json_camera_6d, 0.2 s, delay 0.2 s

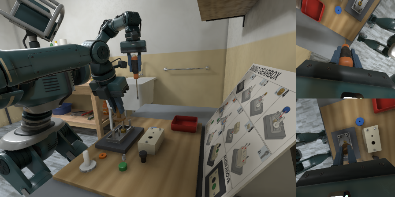R -105 38 531, 19 79 58, 93 5 -37, 14. L -59 -136 696, 6 97 25, -100 4 8, 29. Base. Camera 1159, -6 -96 -26
{"right": {"position": [-0.105, 0.038, 0.531], "rotation": [0.323, -0.608, 0.726, 0.927, 0.047, -0.373], "gripper": 0.014}, "left": {"position": [-0.059, -0.136, 0.696], "rotation": [-0.067, 0.249, -0.966, -0.996, 0.038, 0.079], "gripper": 0.029}, "base": [0.000, 0.000, 0.000]}

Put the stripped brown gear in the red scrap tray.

{"right": {"position": [-0.029, 0.018, 0.556], "rotation": [0.429, -0.602, 0.673, 0.871, 0.079, -0.485], "gripper": 0.000}, "left": {"position": [-0.059, -0.136, 0.696], "rotation": [-0.067, 0.249, -0.966, -0.996, 0.037, 0.079], "gripper": 0.001}, "base": [0.000, 0.000, 0.000]}
